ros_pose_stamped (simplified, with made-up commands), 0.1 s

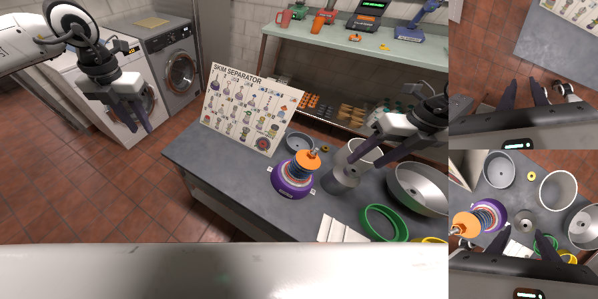R 381 -438 190, 0 0 -100, -20 -98 0, 67. L 468 256 249, 1 0 -100, -3 -100 0, 35. Base. Camera 143 -1 589, 58 0 -81, 0 -100 0
right_pose: {position: {x: 0.3807, y: -0.4381, z: 0.1901}, orientation: {x: -0.995, y: 0.103, z: 0.001, w: 0.001}}
right_gripper: {position: 0.0666}
left_pose: {position: {x: 0.4676, y: 0.2564, z: 0.2492}, orientation: {x: -1.000, y: 0.015, z: -0.005, w: 0.002}}
left_gripper: {position: 0.0355}
base: {forward: 0.0000, left: 0.0000, turn_left: 0.000}

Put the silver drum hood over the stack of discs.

right_pose: {position: {x: 0.3796, y: -0.4460, z: 0.1681}, orientation: {x: -0.995, y: 0.103, z: -0.001, w: -0.001}}
right_gripper: {position: 0.0665}
left_pose: {position: {x: 0.4676, y: 0.2566, z: 0.2490}, orientation: {x: -1.000, y: 0.015, z: -0.005, w: 0.002}}
